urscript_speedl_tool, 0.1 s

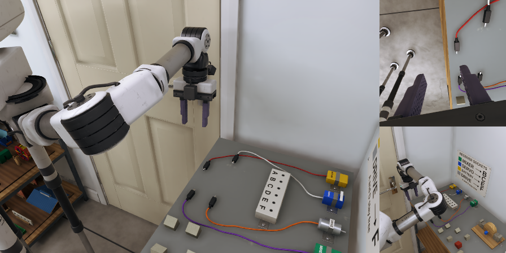R -14 459 663, -6 98 -20, 94 -2 -35, 51. Base. Camera 608, -4 59 81, 100 6 0

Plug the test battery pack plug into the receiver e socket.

speedl(in_tool([0.067, 0.095, 0.157, 0.09, -0.29, 0.26]), a=5)
rq_move(137)
set_base([0.000, 0.000, 0.00])
